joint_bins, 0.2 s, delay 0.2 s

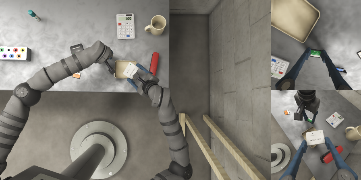R joints 57 42 -48 95 -126 83 -64, 645 -151 132, 36 54 -76, 93 -26 26, 68. L joints 82 2 -93 45 -131 97 -124, 694 42 18, 12 9 -99, -65 76 -1, 39. Camera 489 -200 1102, 8 2 -100, 31 -95 0

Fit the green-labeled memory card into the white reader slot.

128 128 128 128 128 128 128 121 126 135 142 140 117 134 180 75
